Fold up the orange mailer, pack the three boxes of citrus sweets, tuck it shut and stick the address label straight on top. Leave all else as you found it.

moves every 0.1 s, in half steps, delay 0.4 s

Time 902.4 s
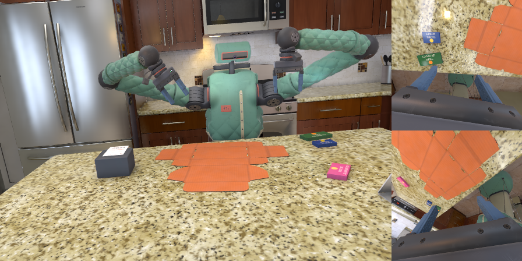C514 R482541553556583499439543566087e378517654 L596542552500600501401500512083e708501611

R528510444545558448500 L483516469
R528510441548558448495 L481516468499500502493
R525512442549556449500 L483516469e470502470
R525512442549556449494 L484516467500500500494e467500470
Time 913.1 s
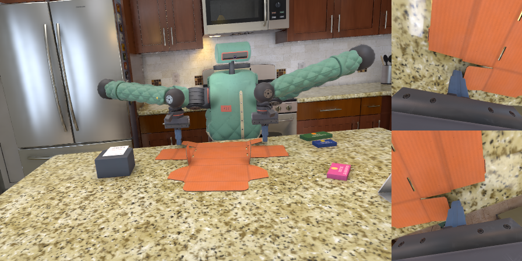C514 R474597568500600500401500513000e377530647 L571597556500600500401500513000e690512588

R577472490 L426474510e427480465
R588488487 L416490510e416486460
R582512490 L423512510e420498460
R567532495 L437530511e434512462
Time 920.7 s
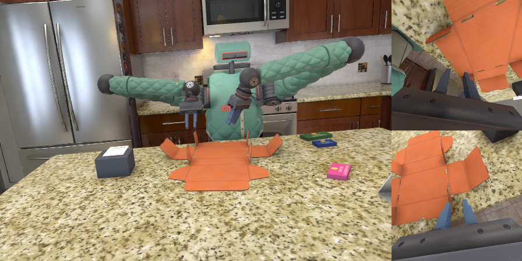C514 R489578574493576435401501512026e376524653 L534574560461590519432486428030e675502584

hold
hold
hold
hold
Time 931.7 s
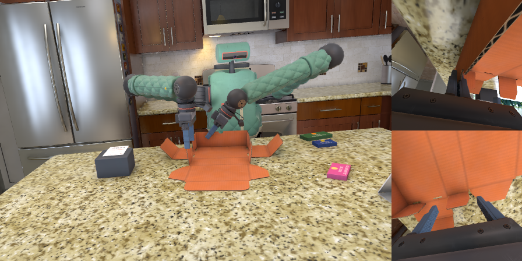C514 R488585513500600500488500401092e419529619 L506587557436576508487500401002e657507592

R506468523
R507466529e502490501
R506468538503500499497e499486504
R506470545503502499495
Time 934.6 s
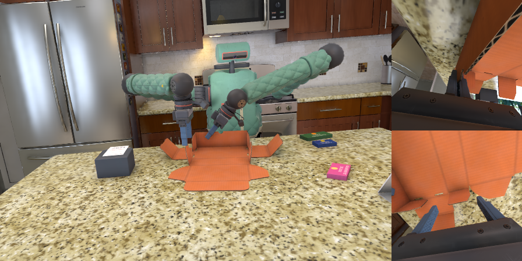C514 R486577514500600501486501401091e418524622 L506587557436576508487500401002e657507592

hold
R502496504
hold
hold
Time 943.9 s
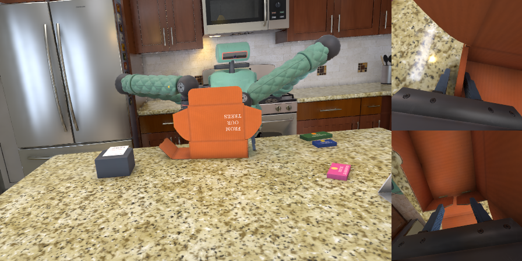C514 R491581539500600499487499401061e406525632 L548595524503583445402513515032e654498596

R487484501501516496495 L508524488
R470460501497534491483 L506518487
R447462503493556486500e461496543 L506512492
R433480505491574482488e448508554 L506506495
R423494506489584480500e445516559 L505506496
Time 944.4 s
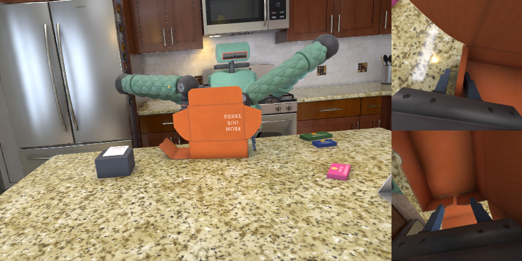C514 R491581539500600500486500401061e405525633 L548595524505583445403516516032e653497596

R423500506489586480488e447520561
R425500504490588479500e450522560
R427500504490586479489e456520557
R426500503489584480500e459520557
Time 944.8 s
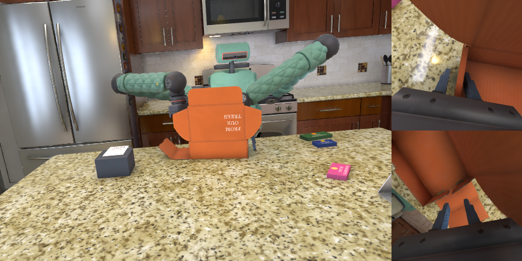C514 R478576539510599492444499417032e394525645 L548595523505583444403516516032e653497597

R426504503489584480492e464522553
R441526498490574479500e470530540
R461552493493558478500e480534523
R489578488496534481500e491540499 L506510499
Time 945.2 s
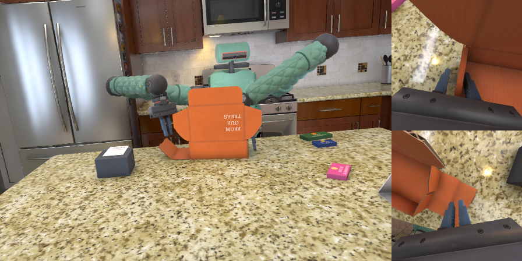C514 R462577540515596477406506466008e383529660 L548595523505582443403517515032e654496597

R517586485496512485500e501542481
R556552485e516518462
R582504486499500497500e530494445
R577472490e530486448
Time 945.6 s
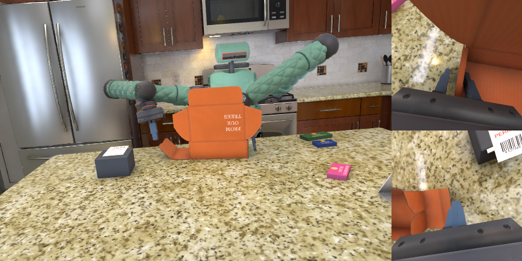C514 R451582539514592465402519510000e378533667 L548595523505582443403517515032e654496597

R554464496e523486462
R534456499499500502500e520480475
R536446498497500505522
R541434496493500514500
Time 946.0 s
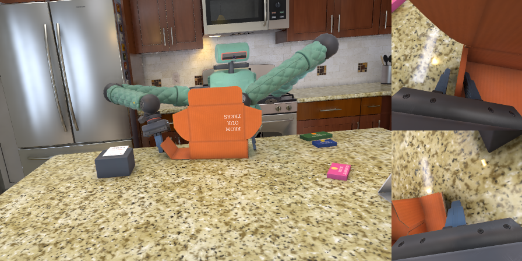C514 R462592535519591463405526515000e382535660 L549595523505582443403517515032e654496597

R547432495490502522540
R561444493488502525540e550446452
R574464490488502525540
R582494490490502525530
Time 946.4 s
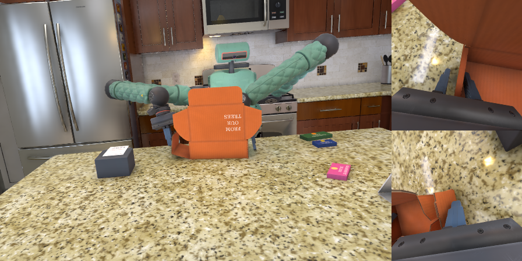C514 R470583534516591461404523515000e386529656 L548595523505582443403517515032e654496597

R579520491491500520500
R549520495494500513500
R520508499
hold
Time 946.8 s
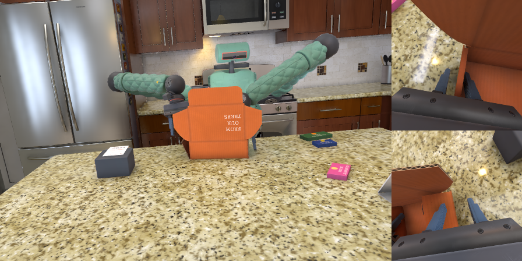C514 R483574532499589454401507515069e396518646 L549595523505582443403517515032e653496597

hold
R511518495491498503485e509506487
R516538491483498503470e510514482
R513548495486498503500
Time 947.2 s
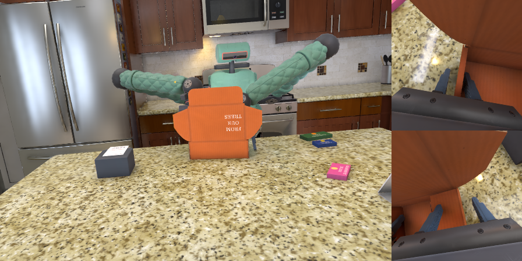C514 R491577531492587451401500515070e400517641 L549595523505582443403517515032e653496597

R501544498494500501468
R492536502
R491538503500500500490 L501510498494500501510
R487524501500500500490 L499502494497498505500
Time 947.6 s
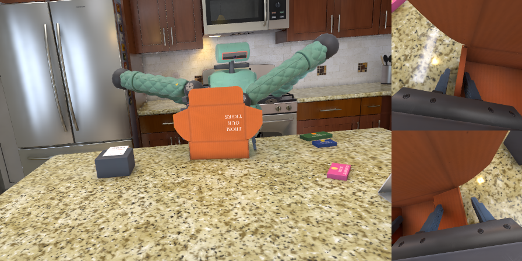C514 R493582530492583444401500514046e401519640 L549595523505582443403517515032e653496597

R488528499500500500492 L495492494498498511500
R489522498 L492470494498498521500
R496524499 L491444503499500526500
R498532499 L499420523499500519500
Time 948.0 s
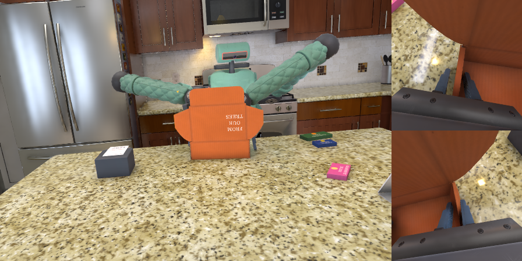C514 R491588530492582443401500514015e399522641 L548594523504582443402516515042e654497597

R498542499e510516482 L509410540499500509500e533470530
R496550499502502501496 L542426538e549472538
R496558499503502499497 L577452526e574492541
R497566501 L610478509e596512544
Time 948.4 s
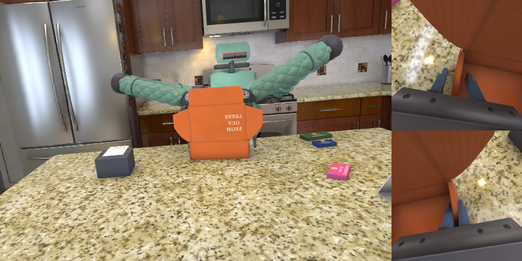C514 R490589530492582443401500514009e398523641 L547587523493582443401502514042e662497599

R502502497500500500500 L493504496500500500503e488506489
R501502498500500500504
R492502494
hold
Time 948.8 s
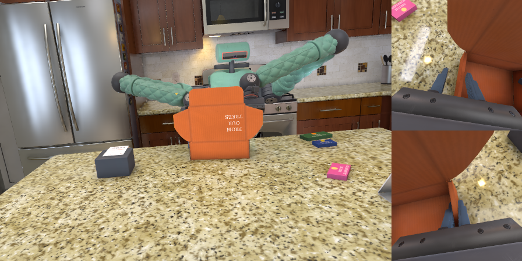C514 R490590530492581442401500514008e399523640 L558573530491582443401500515042e677493609

hold
R506486509499500502496
R503496502500500500500
hold
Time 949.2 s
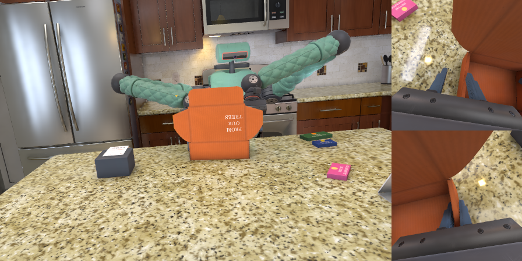C514 R489592528492582443401500514012e399523641 L554576528492582443401500514045e671492606

hold
hold
hold
L510496507501494503506
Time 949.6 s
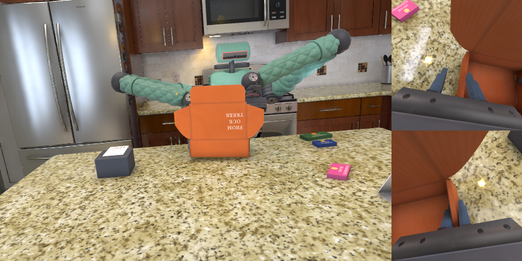C514 R490590530492581442401500514009e399522641 L554574529492582443401500515045e671492606

R502500504 L547500523508468510500
R502506501 L590506539515442517512e541508518
R503508502 L612506549520428521500e554508527
R503504502500500500504 L613506550521424522506e557512527
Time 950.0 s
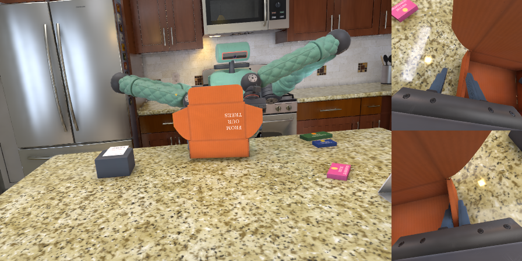C514 R490590529492581442401500514009e398522641 L554575529492582443401500515045e671492606

L617506553521420522500e564518531
R502498501 L612508552521422522506e565522532
R500498500 L614506553521420522500e571526538
R501496498500500500497 L615506552521420522506e577536540
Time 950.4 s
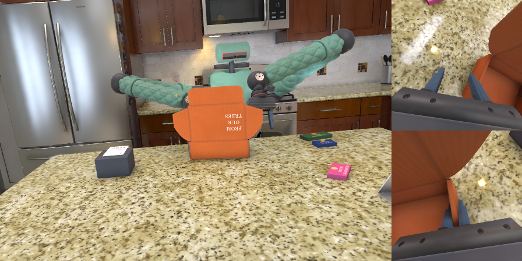C514 R490592530492581442401500514009e398523641 L572576537504587451405488472063e684492614

R501498498500500500497 L615506552521422522500e591570537
R501496498500500500497 L615506552521424522506e593576544
R499496497502502501497 L617508553521422522500e588568555
R499496497 L608510551520424521504
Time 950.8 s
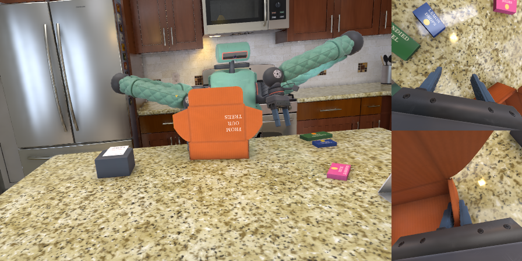C514 R490592529492581442401500514013e399523641 L595577547512594469438483424075e700497624

R498500499500500500500 L595526545519432518500e574584551
R496504502 L579542537516446516500e561584542
R498506503 L546532522509468508500e530548520
R498510503 L512508508e502514497
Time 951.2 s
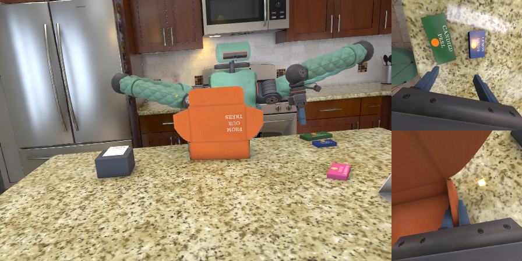C514 R490592528491582443401499514008e399523640 L619579558507599489491490401085e721511637

R496516502501500498504 Le492500487
R494522501
R497526501
R498524499499500502497
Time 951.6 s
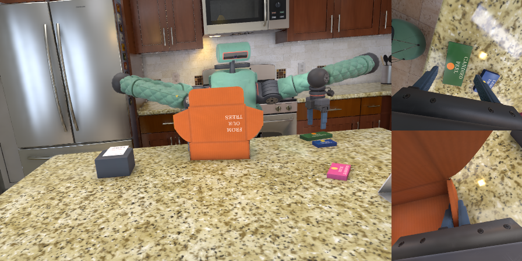C514 R490592528491582443401500514008e399523640 L633586564499600499524500403085e730523645

hold
R498522499 L499498502
hold
hold
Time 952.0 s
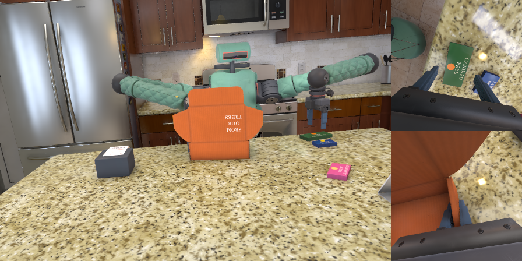C514 R490594529492582444401500514013e399524639 L633586564500600499524500403085e730523644

hold
hold
hold
L497496501
L496498499
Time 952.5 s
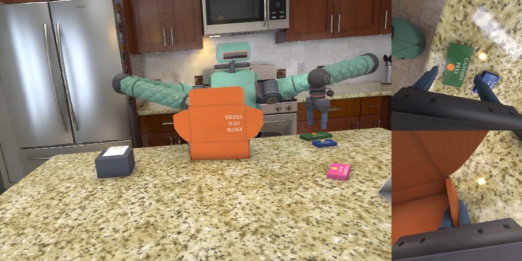C514 R490594529492583444401500515010e399524639 L633586564500600499524500403085e730523644

L496498499
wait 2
R498526499
R498532499
R498536499
R497538498
R497538498
hold
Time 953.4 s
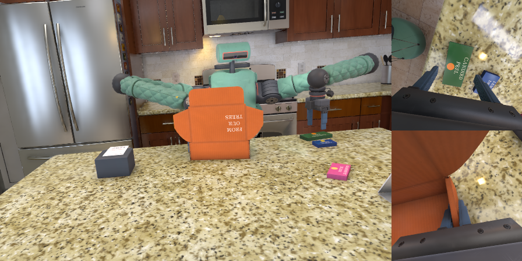C514 R490594529492583444401500515011e399524639 L632586564500600499524500403085e730523644

hold
R498532496494500501497
R498526496
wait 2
R497530498
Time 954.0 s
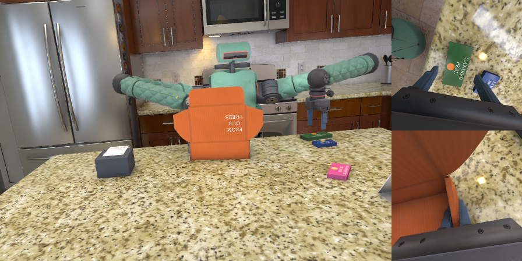C514 R490594529492583445401500514010e399525639 L632586564500600499524500403085e730523644

R497534498
R497536498
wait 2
R497534493493498503523
R497534491494498505500
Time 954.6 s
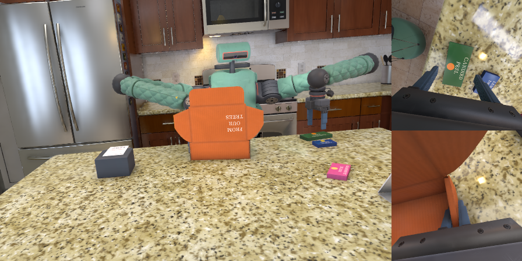C514 R490594529492583445401500514009e399525639 L632586564500600499524500403085e730523644

R491534492495498518500e521500476
R486532493497500529500e534488468
R486532493495500525500e529492471
R489534495493500517500
hold
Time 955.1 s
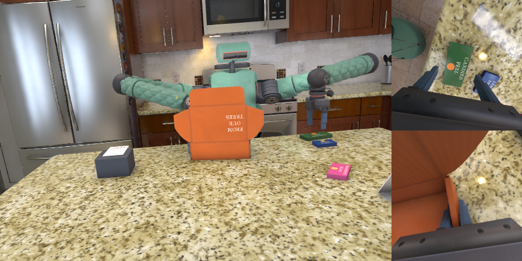C514 R490595529489584446401495513032e401524638 L632586564500600499524500403085e730523644

R491532496
hold
hold
R498512492488500499510 L498526503500500500497
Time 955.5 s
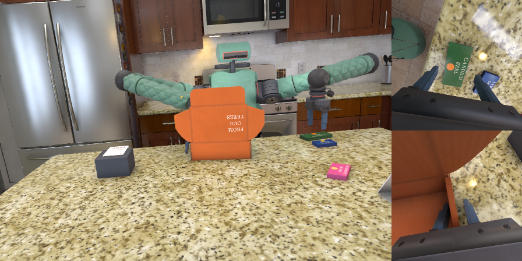C514 R489595528481583448402484511032e404520635 L632586564500600499524500403085e730523644

R503490488488500492500 L498554503500500500496
R508466488488500482500 L499558504
R512448496488500475500e480506518 L499540504
R508456506491500482500 L500518507500500500497
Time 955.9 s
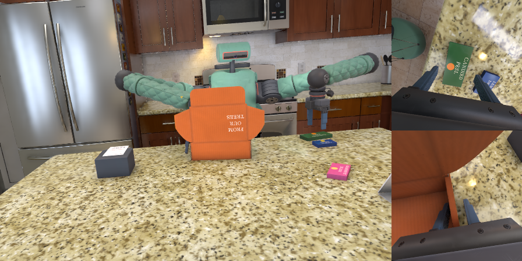C514 R489595528481583448402484511032e405520635 L632586564500600499524499403085e730523644

R503478507 L500504507
L499500504500500500497
hold
L498500499500500500497
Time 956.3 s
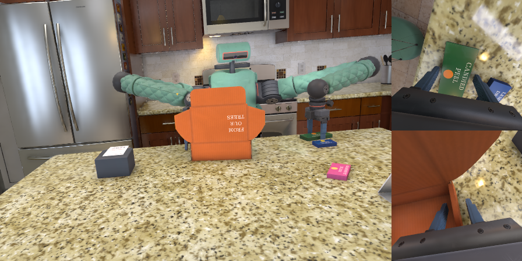C514 R491588526493582444401499512042e400521639 L632598564500600500524500403078e731527643

hold
L498496503500500500497
hold
L499496502500500500497
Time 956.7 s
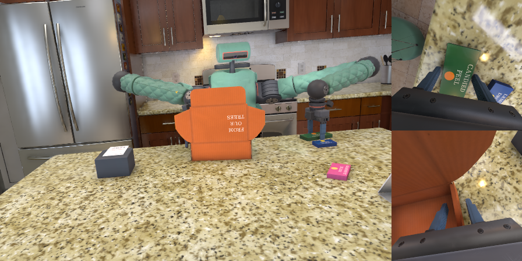C514 R491587526493582443401500512042e400521639 L632598564500600500524500403072e731527643

L499498502
L499498502498498499497
hold
L499498502500500500497
